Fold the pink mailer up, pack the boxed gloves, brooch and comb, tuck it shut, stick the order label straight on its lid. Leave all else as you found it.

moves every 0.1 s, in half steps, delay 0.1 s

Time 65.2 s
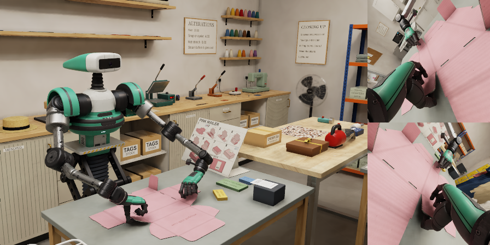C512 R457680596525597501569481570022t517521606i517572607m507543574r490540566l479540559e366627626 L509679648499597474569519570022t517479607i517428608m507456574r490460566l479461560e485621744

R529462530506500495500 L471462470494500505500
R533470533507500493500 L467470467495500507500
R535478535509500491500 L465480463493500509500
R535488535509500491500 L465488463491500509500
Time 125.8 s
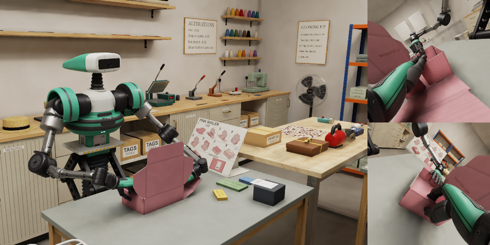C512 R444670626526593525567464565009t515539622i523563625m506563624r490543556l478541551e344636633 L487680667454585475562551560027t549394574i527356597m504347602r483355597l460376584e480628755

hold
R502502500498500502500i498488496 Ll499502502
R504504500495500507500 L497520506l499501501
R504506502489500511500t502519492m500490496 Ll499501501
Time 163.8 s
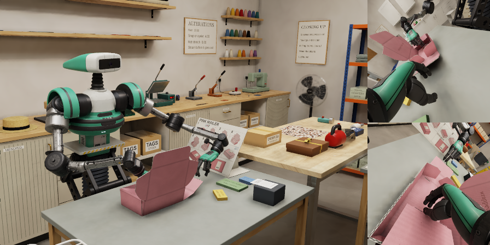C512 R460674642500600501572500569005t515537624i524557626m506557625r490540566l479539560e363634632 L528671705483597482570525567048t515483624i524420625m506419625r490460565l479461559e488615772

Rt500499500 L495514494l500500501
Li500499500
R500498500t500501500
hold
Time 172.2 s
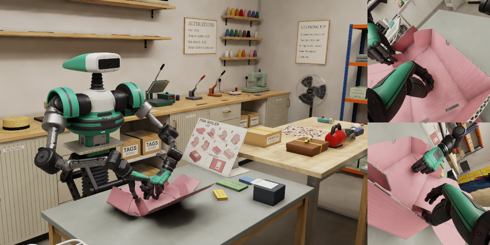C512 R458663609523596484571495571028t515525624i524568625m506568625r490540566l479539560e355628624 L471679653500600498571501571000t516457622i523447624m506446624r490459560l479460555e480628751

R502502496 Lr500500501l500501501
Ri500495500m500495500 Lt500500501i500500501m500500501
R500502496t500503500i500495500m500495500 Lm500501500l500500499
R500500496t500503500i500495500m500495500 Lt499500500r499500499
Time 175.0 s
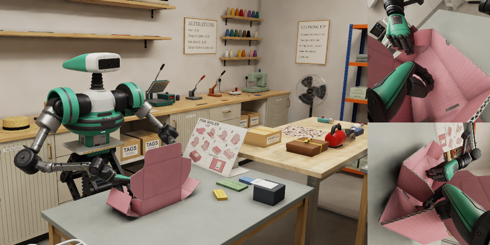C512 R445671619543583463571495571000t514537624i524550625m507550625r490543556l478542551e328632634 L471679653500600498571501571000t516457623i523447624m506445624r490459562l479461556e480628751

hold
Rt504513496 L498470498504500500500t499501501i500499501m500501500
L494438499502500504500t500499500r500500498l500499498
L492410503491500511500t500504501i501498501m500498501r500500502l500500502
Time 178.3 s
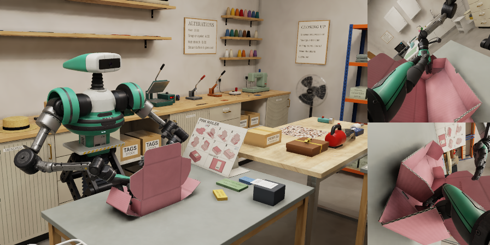C512 R446671620543583463571495571000t515537624i524550625m507550625r490543556l478542551e328632634 L468648660478595478567531567029t556396574i527357597m504346602r483356598l460380588e483625766

R496504502500502500500 L520562548496506522500
R496504502 L521564550496506522500
R496506502 L518564547496506520500
R496506500 L516560539497506516500
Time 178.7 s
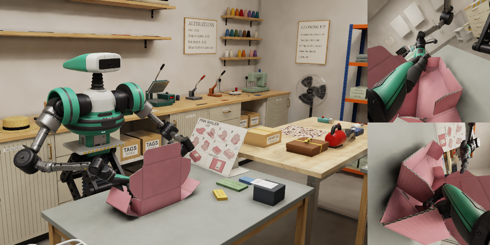C512 R445671620543582463571495570000t515537625i524551625m506551625r490543556l478542551e327632634 L472660669464590477564543563030t556396574i527356597m504346602r483356597l460377585e479628771

L509558527499504512500
L504552518501502508500
L503540508
L502526500
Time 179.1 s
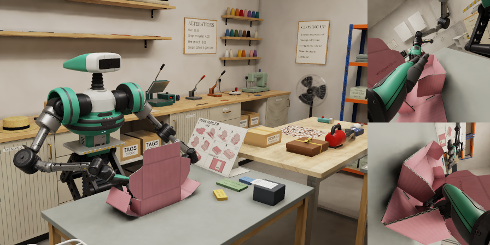C512 R445671620543582463571495570000t515537625i524551625m506551625r490543556l478542551e327632634 L474671675454586476562550561030t556396574i527356597m504346602r483356597l460377585e475631772

L505518493
L509514489
L515512485
L518512480
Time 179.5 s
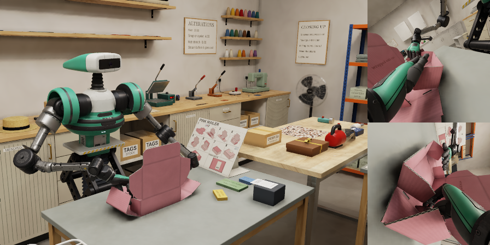C512 R445671620543582463571495570000t515537625i524551625m506551625r490543556l478542551e327632634 L475676675454585477562550561030t556396574i527356597m504346602r483356597l460377585e475632769

L522514480
L520514480t500501501
L518516480
L516518480t499501502
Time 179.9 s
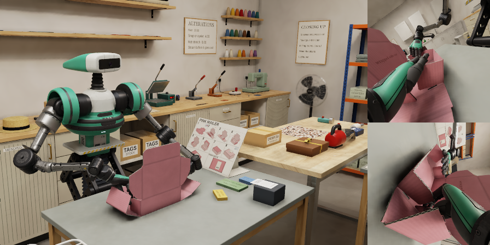C512 R445671620543582462571495570000t515537625i524551625m506551625r490543556l478542551e327632634 L479678670454585476562550561029t556396573i527356597m504346602r483356597l460377585e476632762

R498504500 L516520482500500498500
L515520485t499501502
L511518487
L507514491t500501502
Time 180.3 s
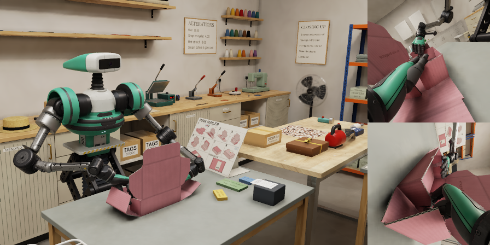C512 R445671620543582463571495570000t515537625i524551625m506551625r490543556l478542551e327632634 L483680666453585477561550561029t554396574i527356597m504346602r483356597l460377585e477632755

L504510496t499500502
Lt499500501
Lt502501501
Lt501501500
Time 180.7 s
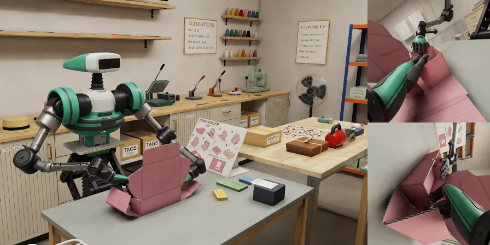C512 R445671620543582462571495570000t515537625i524551625m506551625r490543556l478542551e327632634 L484681665454586476562550560029t553396575i527356597m504346602r483356597l460377585e477631753

Lt501500500
L498510500t503501500
L496512500
L498514502
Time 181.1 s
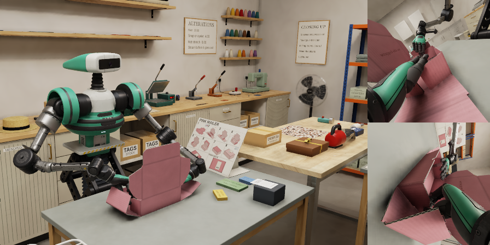C512 R445671620543582463571495570000t515537625i524551625m506551625r490543556l478542551e327632634 L484681665454586476562550560029t555396575i527356597m504346602r483356597l460377585e477631753

L498514502t503502500
hold
Lt502501501
Lt503502501
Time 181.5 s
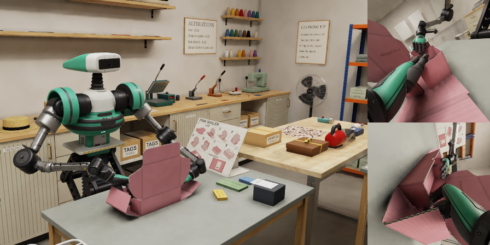C512 R445671620543582463571495570000t515537625i524551625m506551625r490543556l478542551e327632634 L485681665454586476562550560030t555396574i527356597m504346602r483356597l460377585e477631753

hold
Lt501501501l499501501
L496516502t503502501
Rt505512496i499496499 Lt503502501
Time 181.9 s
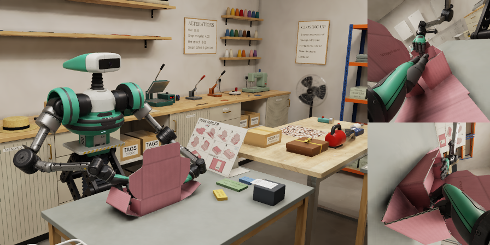C512 R445671620543582463571495570000t515537625i524551625m506551625r490543556l478542551e327632634 L485681665454586476562550560030t556396574i527356597m504346602r483356597l460377585e477631753

Rt502506498i499498499m500498499
R500502500t500499500i500500499m500501500 Lt504502502
R500500500t500499500i500501500 Lt504502502
R500498500t500499500i500502500m500502500 Lt502502502
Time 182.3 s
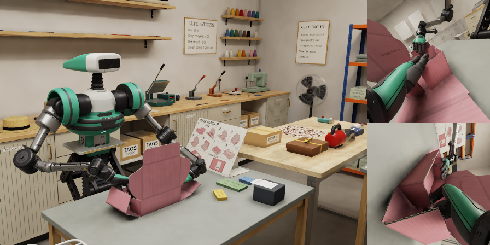C512 R445671620543582463571495570000t514536625i524551625m506551626r490543556l478542551e327632634 L485681665454586476562550560030t557397574i527356597m504346602r483356597l460377585e477631752

R498476500507500507500t501498500i500503500m500502500 Lt499500501
R498446500518500516500t501496500i500504500m500504500 Lt500500501
R498422498524500524500t501491500i500511500m500511500r500498504l500498504
R496414496529500528500t500487500i500515500m500515500r500499504l500499503 Lt501501501
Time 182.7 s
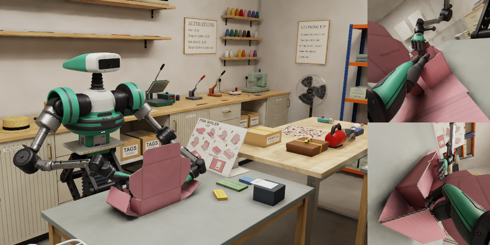C512 R444666621538586467571495570006t515534625i524554625m506554626r490543556l478542551e329630632 L485681665455586475562550560030t557397575i527356597m504346602r483356597l460377585e477631753

R489416493535498527500t500485500i500517500m500518500r500498506l501498505 L494518505t499500501
R481422486540496522500t500484500i500517501m500517500r500500504l500500503 L494516505
R469446473547494512500i500512500r500500503l500500503 Lt499500500l500501501
R458478462554494497500t500495500r500500502l500500502
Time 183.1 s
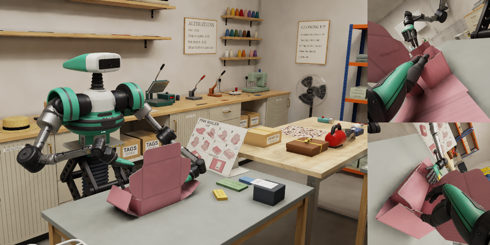C512 R441650620522597490571491569043t515517625i524574626m506575626r490541562l478540556e337626624 L485681665455586475562550560030t555396575i527356597m504346602r483356597l460377585e477631753

R454514458557494483500t500500499r500500502 Ll501501501
R458542460554494471500r500500502l501500501
R473542472538498474500t500501500l501500501 Lt501500501
R489522489r500499501
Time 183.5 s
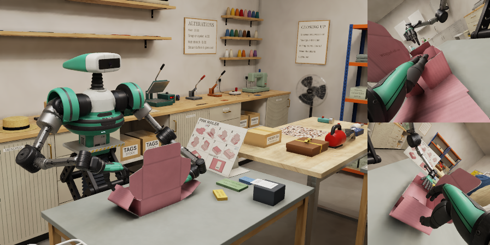C512 R432650614532591528565458563053t515513624i524580625m506580626r490541565l478540558e334628626 L485681665455586476562550560029t554396574i527356597m504346602r483356597l460378585e477631753

Rr500499501l500499501 Lt502501501
hold
R502502500500500500500 L496516502t502501500
R502500498 L496516502
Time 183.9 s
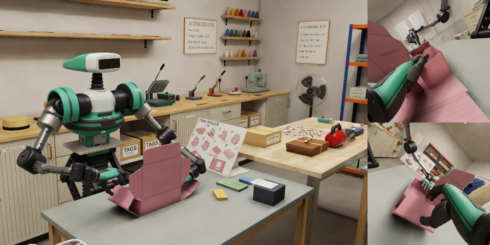C512 R431652613537587534563450560052t515513625i524580625m506580626r490540566l479539559e334629628 L485681665455586475562550560029t555396574i527356597m504346602r483356597l461378585e477631753

R502508498504500496500 Lt502501500l499501501
R500530496517500484500
R498552496528500473500 Lt503502501
R498558496533500467500
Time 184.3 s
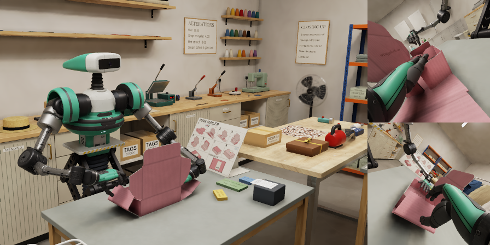C512 R431655613541583538560444557052t515513625i524581625m506580626r490540566l478539559e335631630 L485681665455586475562550560029t555396574i527356597m504346602r483356597l460378585e477631753

R502554498529500469500 Ll500500501
R511540507522500478500 Lt501501501
R522522518511500489500
R526500524500500500500 Ll500501501
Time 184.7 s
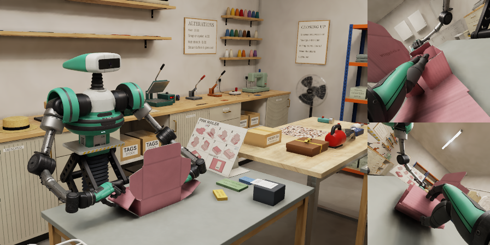C512 R432665613557563553545422543052t515513625i524581625m506580626r490540566l478539559e343637635 L485681664455586475562550560030t556396574i527356597m504346602r483356597l460377585e477631753

R526484526491500509500
R528476526485500515500 Lt500501501l499500499
R531478527480500520500 Ll499500500
R533484529472500529500 Lt502501501l500501501
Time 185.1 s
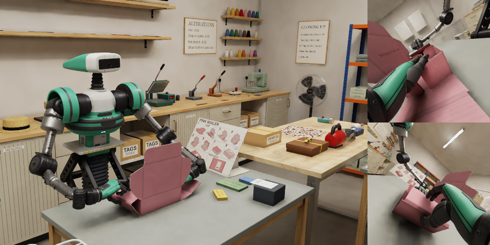C512 R437663619554567551549426547053t515513625i524581625m506580626r490540566l478539559e343638636 L485681665455586475562550560030t555396574i527356597m504346602r483356597l460377585e477631753

R533488529467500533500t500501500 Lt504502501
R528494526471500531500 Lt503501501l500501501
R524498522474502524500 Lt500501501l500501501
R520502516478502522500t500502499 Lt500501501
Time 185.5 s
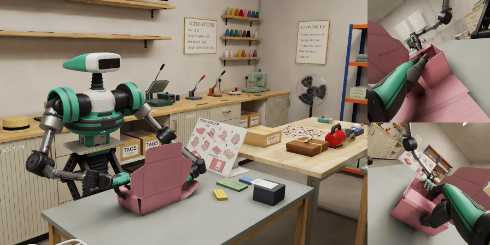C512 R443661624537586534562450560053t515512625i524581625m506580626r490540566l478539559e342635632 L485681665455586475562550560030t556396574i527356597m504346602r483356597l460377585e477631753

R515502513482500518500
Rt500503499 Lt500500501
Rt499503500
R502500500500500500500 Lt501501501
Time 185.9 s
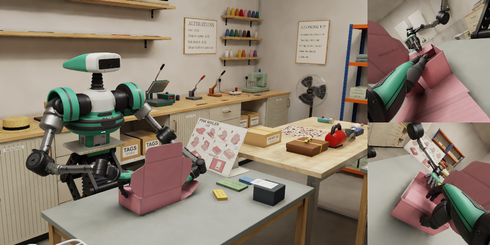C512 R445662626526594523568466565053t515512624i524581625m506580626r490540566l478539559e343633630 L485681665454586476562550560030t555396575i527356597m504346602r483356597l460378586e477631753

R502500500 Lt502501500
Rt500503500
Ll499500500
Ri500499500m500498499 Lt503502501l499500500
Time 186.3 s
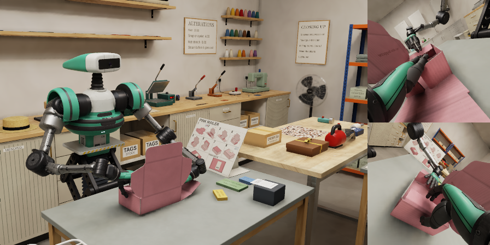C512 R445662626526594523568466565053t515513624i524581625m506580626r490540566l478539559e343633630 L485681665455586475562550560029t555396574i527356597m504346602r483356597l460378585e477631753

R502506500498500502500t500501500i500493500m500493500
R504514500497500506500i500488500m500488500 Lt502502501l500500501
R502518500495500507500i500488500m500488500 Lt501501501
R500516500496500504500t500503500i500501500m500501500 Ll501500501
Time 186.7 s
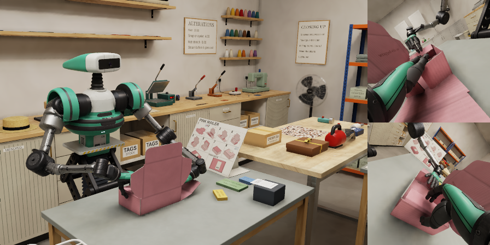C512 R445663626524595521568468565046t515513624i524574625m506573625r490540566l478539559e344633629 L485681665455586475562550560030t555396574i527356597m504346602r483356597l459377585e477631753

R498514498496500502500t500508500i499503500m500503499r500500499l501500499
R497514494496500504500t500509499m500502499r500500497l501501498
R497512494t500509499i500497499m500497499 Ll500501501
R498510496498500504500t500509499i500496499m500496499r500500497l500500498 Lt499500500l499500500
